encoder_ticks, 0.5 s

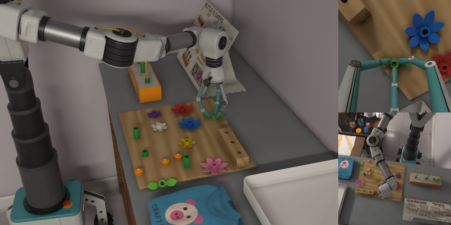R joints 74 19 -89 62 78 -79 -77, 707 -135 824, 0 0 -100, -51 86 0, 19, tips 0 -17 198, 14 8 198, -13 7 198. Torso joints 410. Base. Camera 401 -1555 1709, 8 85 -52, 99 -13 -5
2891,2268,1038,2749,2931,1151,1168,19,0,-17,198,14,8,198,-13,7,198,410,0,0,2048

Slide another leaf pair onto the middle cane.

2909,2283,1046,2792,2936,1126,1203,2,0,-10,197,5,3,196,-4,2,196,410,0,0,2048
